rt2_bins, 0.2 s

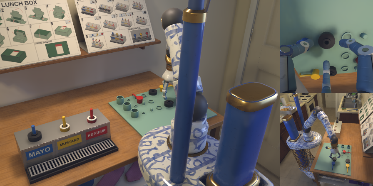R 457 -230 77, 1 1 -100, 62 78 1, 66, tips 0 -41 146, 36 20 147, -35 20 147. Base. Camera -550 630 790, 73 -49 -47, -54 -84 2

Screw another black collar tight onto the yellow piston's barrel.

0 128 128 123 128 128 133 137 128 128 128 128 128 128 128 128 128 128 128 128
